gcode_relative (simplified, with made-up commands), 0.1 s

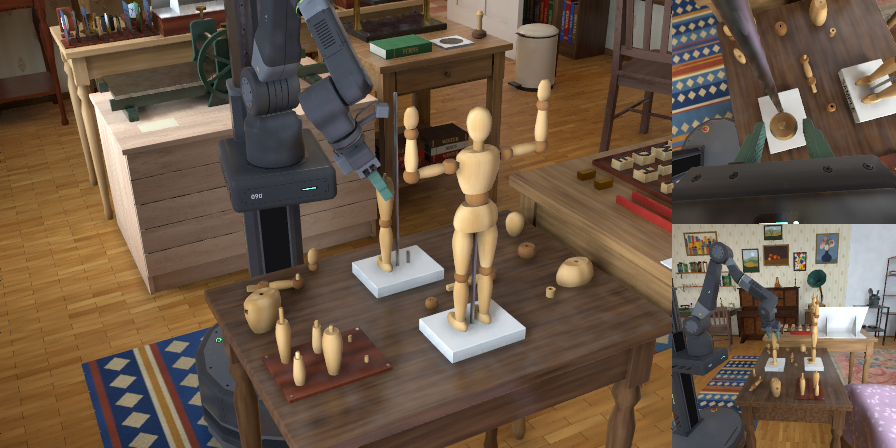R 496 147 956, -1 50 -87, 100 1 0, 48. Base. Camera 1894 -256 1638, -87 19 -46, 24 97 -5

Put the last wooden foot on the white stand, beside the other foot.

G91 G1 X-4.5 Y-6.5 Z14.5 A0.0 B0.0 C1.0 S47.6
